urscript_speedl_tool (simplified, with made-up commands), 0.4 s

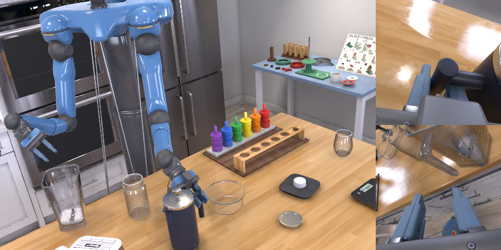R -688 821 1499, 69 61 -38, -72 51 -48, 40. L -48 902 1188, 58 44 -68, -74 -8 -67, 25. Base. Camera 1049, -5 44 89, 99 11 0

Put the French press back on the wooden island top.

right: speedl(in_tool([0.000, 0.000, 0.000, 0.00, 0.00, 0.00]), a=5)
right: rq_move(145)
left: speedl(in_tool([-0.034, -0.005, 0.018, 0.04, 0.00, 0.08]), a=5)
left: rq_move(255)
set_base([0.000, 0.000, 0.000])
